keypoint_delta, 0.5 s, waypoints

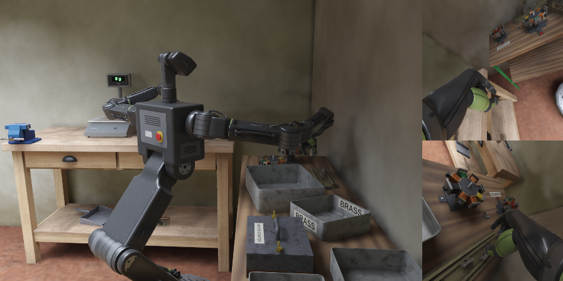R 458 440 1706, 15 98 8, -48 0 88, 26, tips 15 18 124, 15 75 125, 6 44 75, -10 40 66, -22 39 59. L -157 340 2030, 1 100 0, -98 1 -21, 0, tips 15 -36 124, 16 -58 125, 6 -43 75, -10 -40 66, -21 -39 59. Base. Camera 562, 0 21 98, 100 2 0

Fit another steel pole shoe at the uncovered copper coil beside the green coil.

R557540517505497485541496487t500500500i500500500m500500500r500499499l500500501 L500500500t500500500i500499501m499500500r500500501l500500500 B500500500
